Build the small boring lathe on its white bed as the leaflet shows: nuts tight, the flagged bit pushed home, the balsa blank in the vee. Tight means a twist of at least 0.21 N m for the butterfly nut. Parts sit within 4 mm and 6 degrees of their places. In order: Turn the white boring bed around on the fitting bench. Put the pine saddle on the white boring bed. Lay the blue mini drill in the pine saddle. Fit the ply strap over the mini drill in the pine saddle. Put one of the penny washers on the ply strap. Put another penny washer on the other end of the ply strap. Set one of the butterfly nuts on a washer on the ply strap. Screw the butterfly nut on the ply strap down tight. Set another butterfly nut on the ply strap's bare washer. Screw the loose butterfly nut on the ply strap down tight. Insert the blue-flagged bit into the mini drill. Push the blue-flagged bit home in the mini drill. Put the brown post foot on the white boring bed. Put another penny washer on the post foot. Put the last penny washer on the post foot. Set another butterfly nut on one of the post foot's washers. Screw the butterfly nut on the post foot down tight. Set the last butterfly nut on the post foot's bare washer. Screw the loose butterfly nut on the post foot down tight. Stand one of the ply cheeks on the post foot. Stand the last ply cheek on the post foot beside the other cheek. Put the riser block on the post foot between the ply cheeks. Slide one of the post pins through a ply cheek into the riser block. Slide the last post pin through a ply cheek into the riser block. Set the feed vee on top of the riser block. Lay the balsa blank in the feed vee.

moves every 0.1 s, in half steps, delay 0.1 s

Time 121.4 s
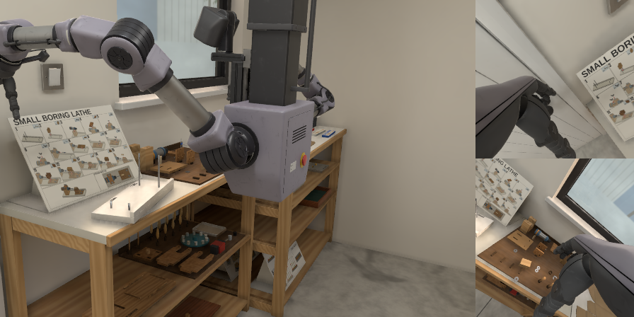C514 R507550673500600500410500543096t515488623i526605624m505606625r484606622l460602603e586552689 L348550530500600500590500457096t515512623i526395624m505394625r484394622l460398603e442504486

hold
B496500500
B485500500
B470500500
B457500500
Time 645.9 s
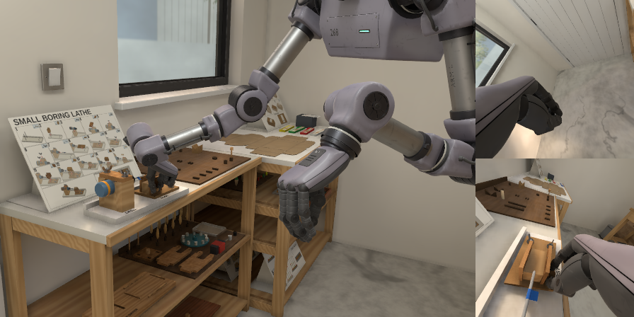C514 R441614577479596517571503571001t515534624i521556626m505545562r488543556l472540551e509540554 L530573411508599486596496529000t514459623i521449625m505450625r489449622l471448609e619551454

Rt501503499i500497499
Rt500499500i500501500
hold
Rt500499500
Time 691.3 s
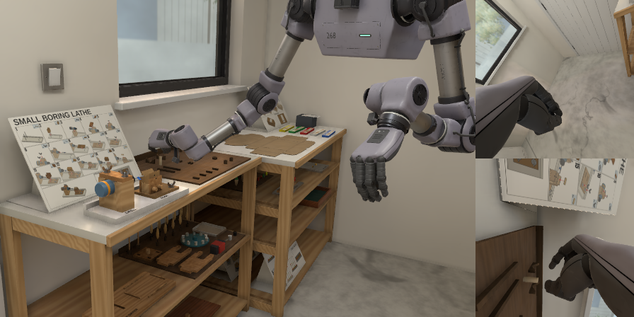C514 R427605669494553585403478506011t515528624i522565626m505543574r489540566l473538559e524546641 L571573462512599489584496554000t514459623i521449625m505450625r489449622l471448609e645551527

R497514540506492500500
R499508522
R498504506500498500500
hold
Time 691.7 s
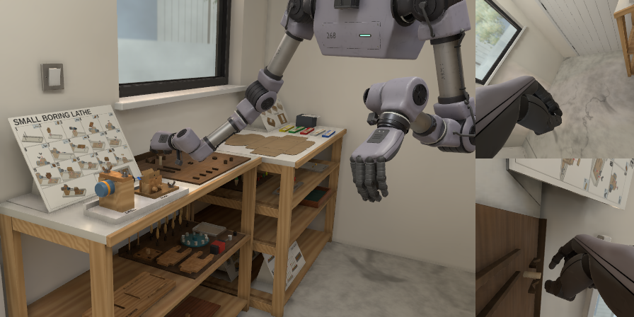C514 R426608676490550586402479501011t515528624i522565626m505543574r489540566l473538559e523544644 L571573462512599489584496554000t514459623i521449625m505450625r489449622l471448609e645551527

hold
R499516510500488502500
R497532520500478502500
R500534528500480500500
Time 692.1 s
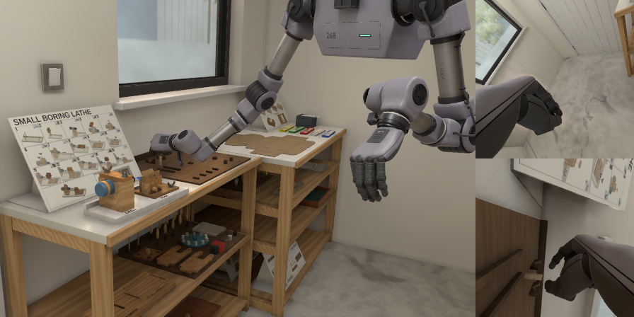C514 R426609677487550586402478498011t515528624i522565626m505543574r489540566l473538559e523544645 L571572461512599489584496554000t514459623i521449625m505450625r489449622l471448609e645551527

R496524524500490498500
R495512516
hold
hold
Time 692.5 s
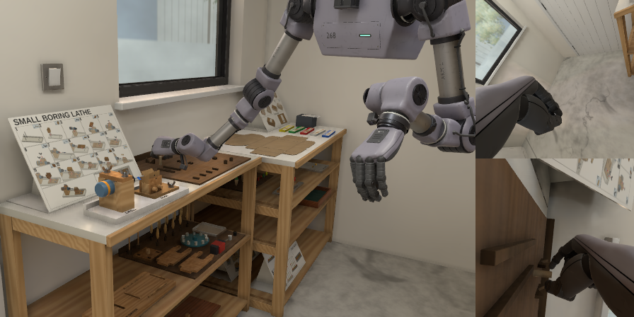C514 R425614682479549585403479489011t515528624i522565626m505543574r489540566l473538559e521543646 L571572462512599489584496554000t514459623i521449625m505450625r489449622l471448609e645551527

hold
Rt500501500i500498500
Rt500504500i500495500
hold
Rt500504500i500495500
Rt500503500i500495500
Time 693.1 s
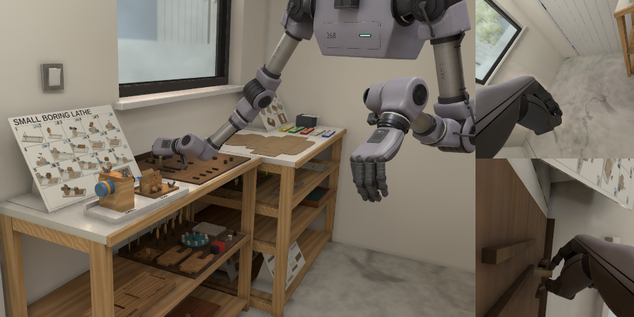C514 R425614682479550584403479489006t515531624i522561626m505543574r489540566l473538559e521543646 L571573462512599489584496554000t514459623i521449625m505450625r489449622l471448609e645551527

Rt500503500i500495500
Rt500503501i500494500
Rt500501500i500497499
Rt501505498i500494497m500500498r500500499l500500499
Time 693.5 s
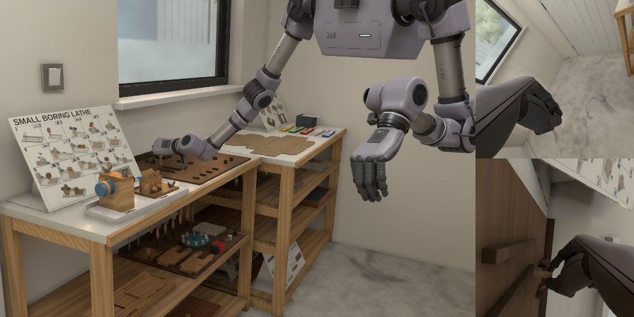C514 R425614682479550584403479489002t515533625i521557626m505543574r489540566l473538559e521543646 L571573462512599489584496554000t514459623i521449625m505450625r489449622l471448609e645551527

Rt501510496i499491495m500500497r500500497l500500497
Rm500500497
Rt501510497i499491497m500500497r500500497
Rt502509497m500500497r500500497l500500498
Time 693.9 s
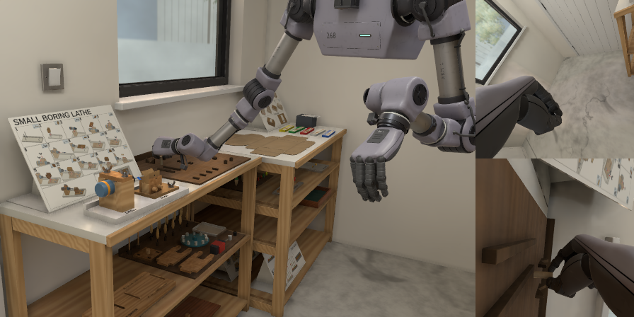C514 R425614682479550584403479489000t514534624i521555625m505544572r489540564l473538557e521543646 L571573462512599489584496554000t514459623i521449625m505450625r489449622l471448609e645551527

Rt503509498m500500497l500500498
Rm500500497r500500497l500500498
Rm500500497r500501497l500501498
R500494500
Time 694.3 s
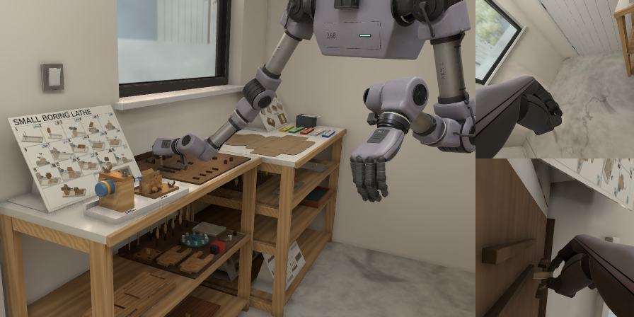C514 R425614682479550584403479489000t514535624i521555625m505544568r489540560l473538555e521543646 L571573462512599489584496554000t514459623i521449625m505450625r489449622l471448609e645551527

R500490500t503509497m500500497r500501498l500501498
R500482500
R500476496498500502500m500501498r500501498l500501498
R510474475486506505500
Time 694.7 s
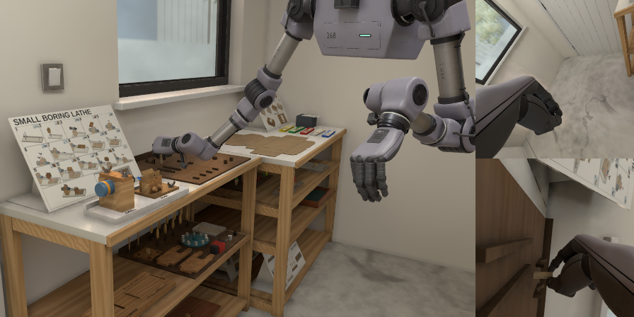C514 R425612682479550584403479489000t514535624i521555625m505544564r488541557l473539553e522542648 L571572462512599489584496554000t514459623i521449625m505450625r489449622l471448609e645551527

R523474450472512508500
R535472426458518509500
R539470415452522509500
R536470411451522511500
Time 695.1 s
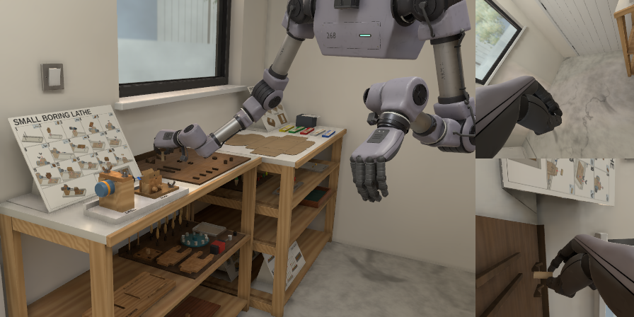C514 R429607672483563575404473500000t514535624i521555625m505545564r488542556l472539551e531543653 L571573462512599489584496554000t514459623i521449625m505450625r489449622l471448609e645551527

R532470410451522511500
R530472410451522511500
R526474406449524511500
R524478408451524511500
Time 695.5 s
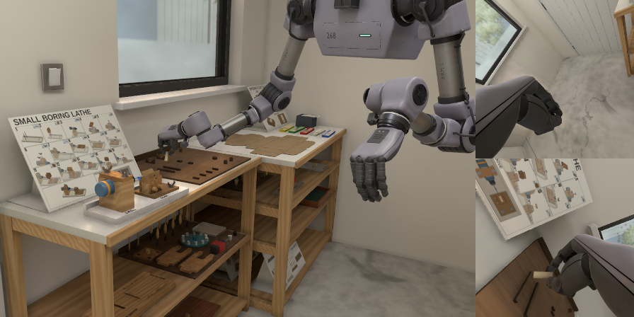C514 R437601652486586550408470526000t514535624i521555625m505545564r488542556l472539551e538545654 L571573462512599489584496554000t514459623i521449625m505450625r489449622l471448609e645551527

R520478407451522511500
R518480407450522509500
R516482407450522509500
R514484403451522511500
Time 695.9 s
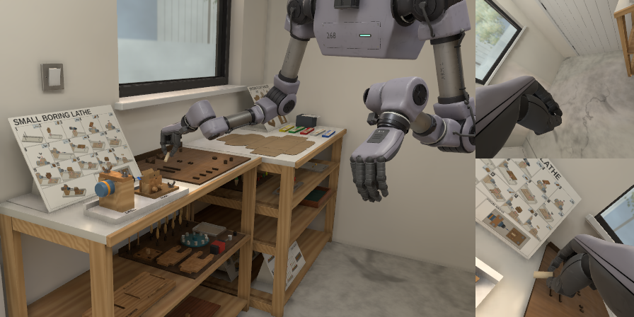C514 R441597632485597519417477550000t515535624i521555625m505545564r488542556l472539551e542548648 L571573462512599489584496554000t514459623i521449625m505450625r489449622l471448609e645551527

R510488405451522511500
R500494406451522511500
R492500406451522511500
R485504417455518511500
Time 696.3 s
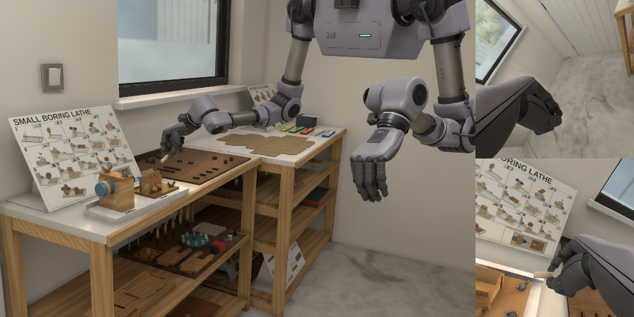C514 R443595610477596486428492569000t515535624i521555625m505545564r488542556l472539551e545552638 L571573462512599489584496554000t514459623i521449625m505450625r489449622l471448609e645551527

R481508429460516509500
R485518455474510506500
R492524474486506503500
R499520492
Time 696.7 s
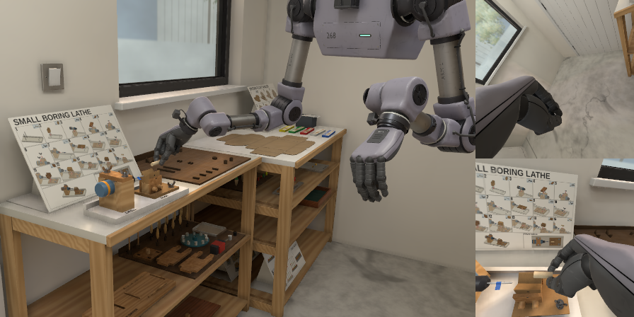C514 R439596594468588464436508577000t515535624i521555625m505545564r488542556l472539551e545554628 L571572461512599489584496554000t514459623i521449625m505450625r489449622l471448609e645551527

hold
hold
hold
R500502500500496500500
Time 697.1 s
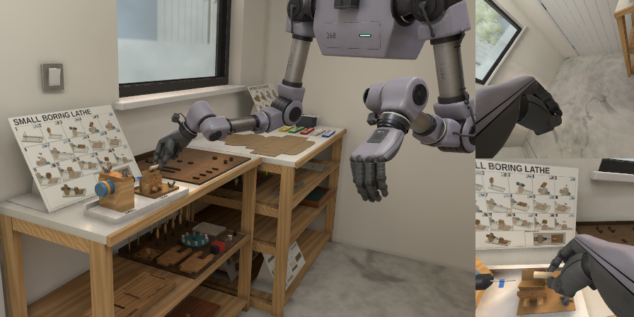C514 R439599593468587463437509577000t515535624i521555625m505545564r488542556l472539551e545554627 L571573462512599489584496554000t514459623i521449625m505450625r489449622l471448609e645551527

R498504500502492498500
R498506502502492498500
R500508502502496500500
R502510502
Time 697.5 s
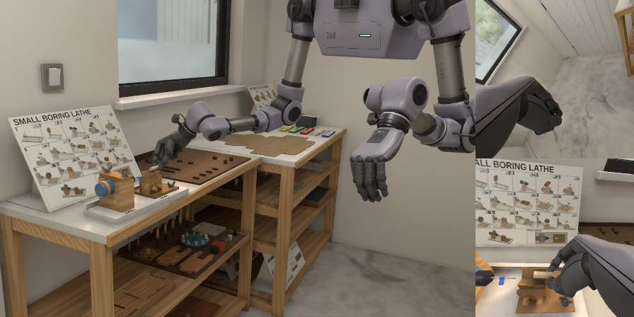C514 R439600593470587462434510575000t515535624i521555625m505545564r488542556l472539551e544554628 L571573462512599489584496554000t514459623i521449625m505450625r489449622l471448609e645551527

R500510500
R498508500
R500508500
hold
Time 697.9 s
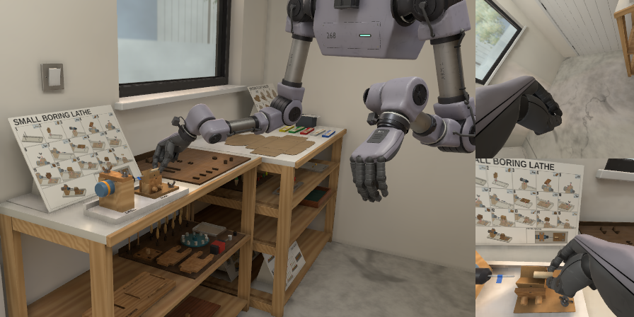C514 R439602593470588463434509574000t515535624i521555625m505545564r488542556l472539551e545554628 L571573462512599489584496554000t514459623i521449625m505450625r489449622l471448609e645551527

R500504500t504509497m500501499r500501500l500501499
hold
hold
hold
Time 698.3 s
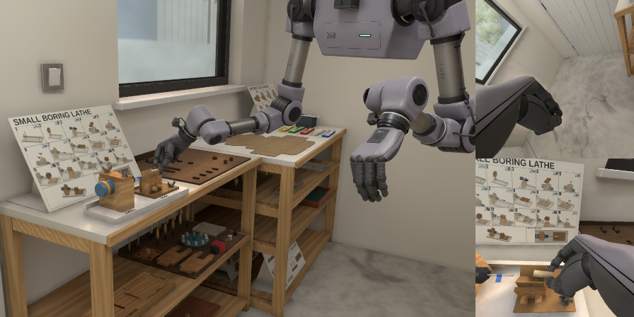C514 R439602593470588463434509574001t516534624i521555625m505545563r488543556l472540550e545554628 L571573462512599489584496554000t514459623i521449625m505450625r489449622l471448609e645551527

hold
Rt501505499i500495498
Rt499500500i500499500
Rt500499500i500501500
hold
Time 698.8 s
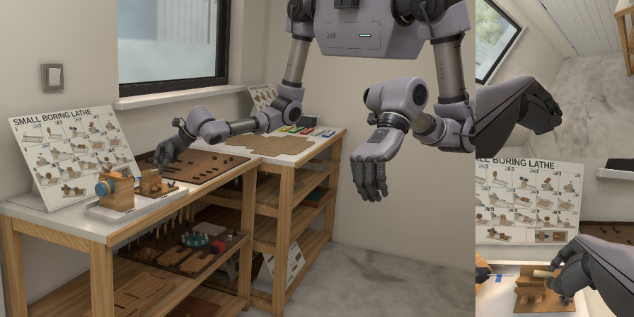C514 R439602593470588462434509574002t515534624i521556626m505546563r488543556l472540550e545554628 L571573462512599489584496554000t514459623i521449625m505450625r489449622l471448609e645551527

Rt501499500i500501500
Ri500501500
Rt500496500i500504500
hold
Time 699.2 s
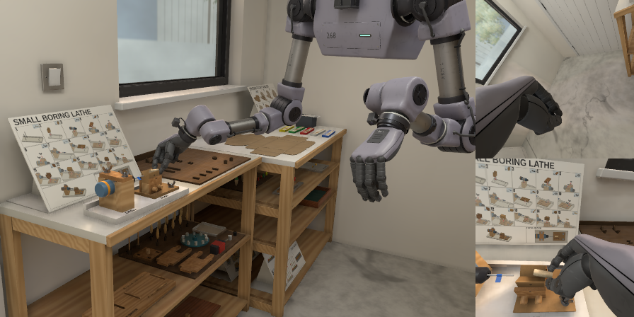C514 R439602593470588463434509574004t516532624i521557626m505546563r488543556l472540550e545554628 L571573462512599489584496554000t514459623i521449625m505450625r489449622l471448609e645551527

hold
Ri500502500m500499502r500499501l500499501
R504500504i500503500m500498506r500499505l500499504
R509500511t500501500m500498507r500497506l500499505
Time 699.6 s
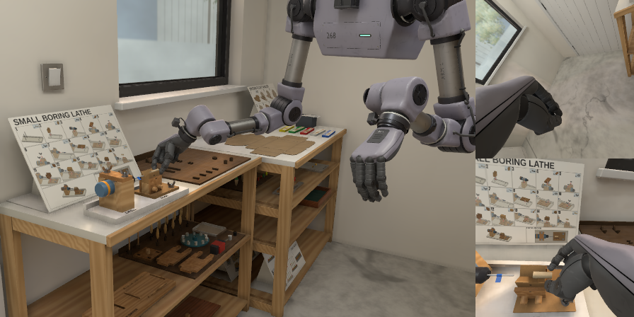C514 R439602593470588463434509574010t515529624i522561626m505545563r488543556l472540550e545554628 L571573462512599489584496554000t514459623i521449625m505450625r489449622l471448609e645551527

R515500515m500499507r500498507l500499505
R520496507m500500506r500499505l500499504
R522494495l500499504
R519496485r500500502l500499503
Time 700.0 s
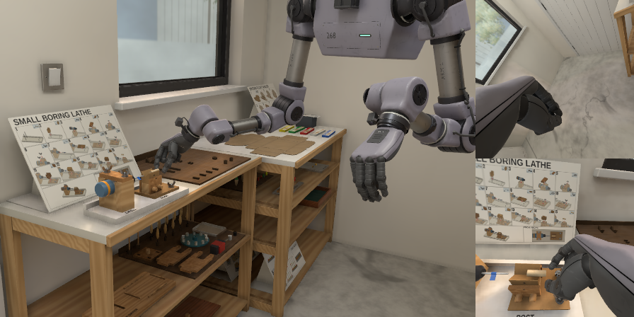C514 R442602595470588463434509574009t515529624i522564626m505543572r489540564l473539556e547554630 L571573462512599489584496554000t514459623i521449625m505450625r489449622l471448609e645551527

R509498481
R497498478
R488500477
R489500479
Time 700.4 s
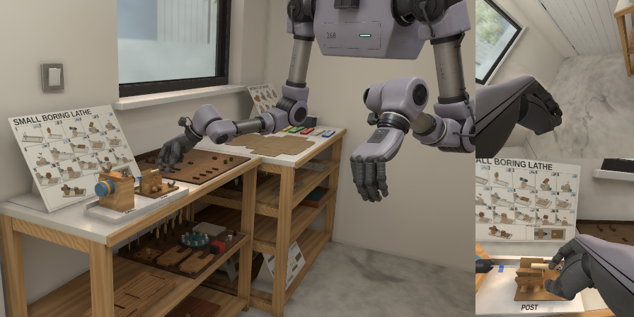C514 R444601592470588463434509574009t515530624i522564626m505543574r489540566l473538559e549554627 L571573462512599489584496554000t514459623i521449625m505450625r489449622l471448609e645551527

R491500483
hold
hold
hold
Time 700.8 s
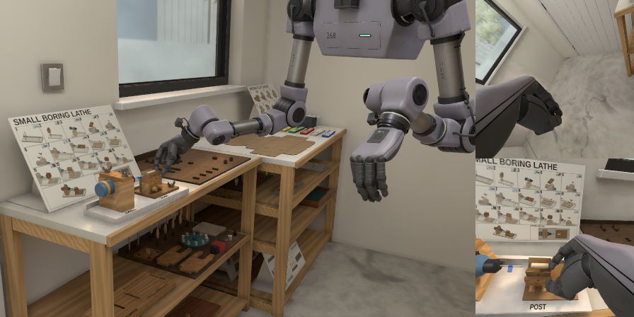C514 R442602588470588463434509574009t515530624i522564626m505543574r489540566l473538559e547554623 L571572462512599489584496554000t514459623i521449625m505450625r489449622l471448609e645551527

hold
hold
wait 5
R505490508
R507480514
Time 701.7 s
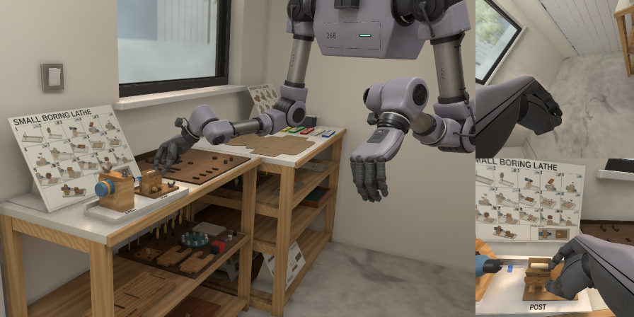C514 R442601589470588462434509574009t515530624i522564626m505543574r489540566l473538559e547554623 L571572461512599489584496554000t514459623i521449625m505450625r489449622l471448609e645551527

R507472514
R507470508
R504478504
hold
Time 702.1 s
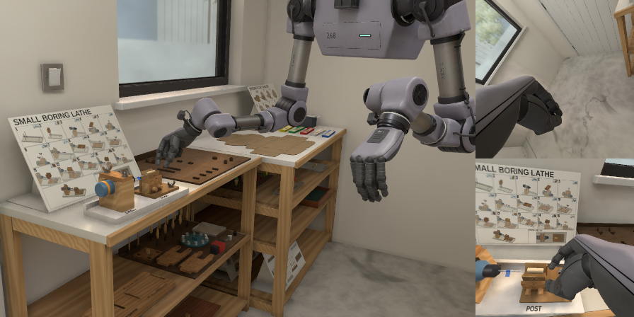C514 R444595591470588462434509574009t515530624i522564626m505543574r489540566l473538559e548554626 L571573462512599489584496554000t514459623i521449625m505450625r489449622l471448609e645551527

hold
hold
R502478498t499496500i500504500
R508456495t500492500i501507500
R525436486t500489500i501510500
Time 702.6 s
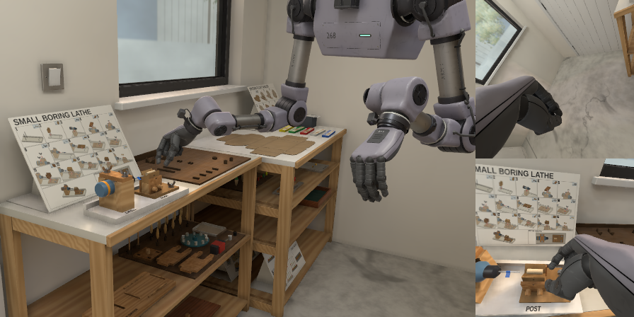C514 R444595591470588463434509574009t515530624i522564626m505543574r489540566l473538559e549554627 L571573462512599489584496554000t514459623i521449625m505450625r489449622l471448609e645551527

R540430475t500489500i501511500
R546434473t500489500i501511500
R544442475t500490500i501509500
R535456480
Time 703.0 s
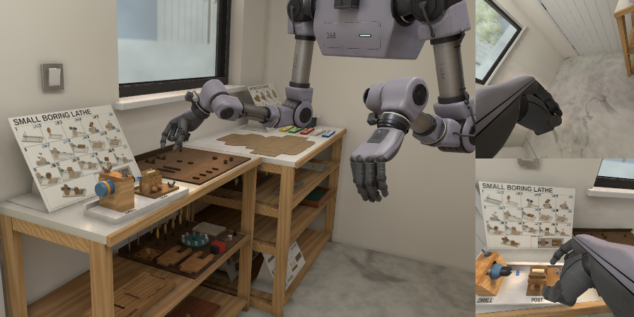C514 R451580587470588462434509574030t515516624i523578626m505543574r489540566l473538559e554555622 L571572461512599489584496554000t514459623i521449625m505450625r489449622l471448609e645551527

R525470484i500503500
R514484493
hold
R500500500
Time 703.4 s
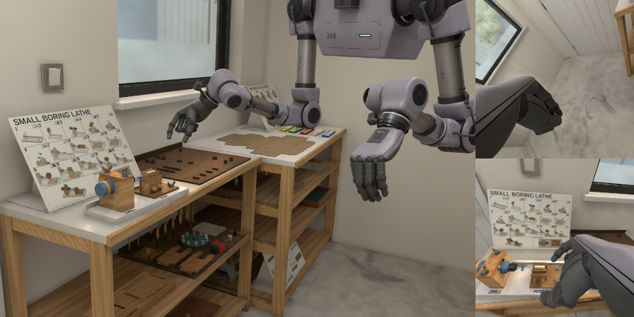C514 R457573584470588463434509574039t515509624i524583626m505543574r489540566l473538559e559555615 L571572461512599489584496554000t514459623i521449625m505450625r489449622l471448609e645551527

hold
hold
hold
hold
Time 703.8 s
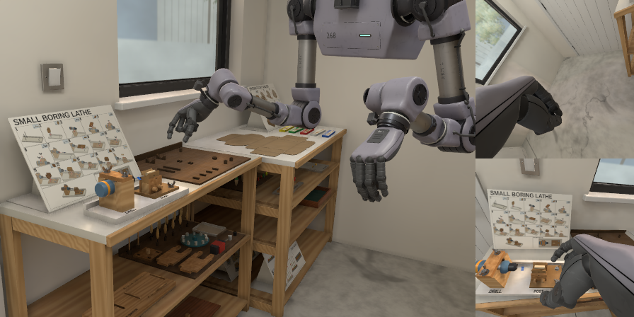C514 R457573584470588463434509574039t515509624i524583626m505543574r489540566l473538559e559555615 L571572462512599489584496554000t514459623i521449625m505450625r489449622l471448609e645551527

hold
hold
hold
hold
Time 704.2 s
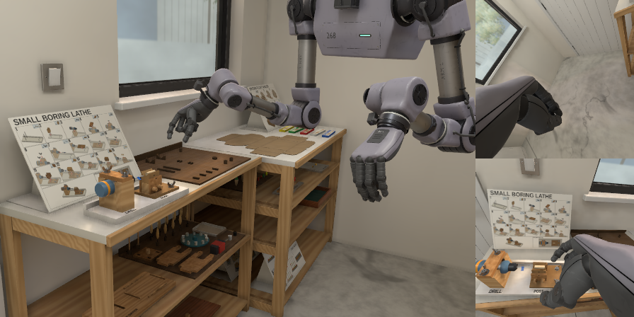C514 R457573584470588463434509574039t515509624i524583626m505543574r489540566l473538559e559555615 L571573462512599489584496554000t514459623i521449625m505450625r489449622l471448609e645551527

done
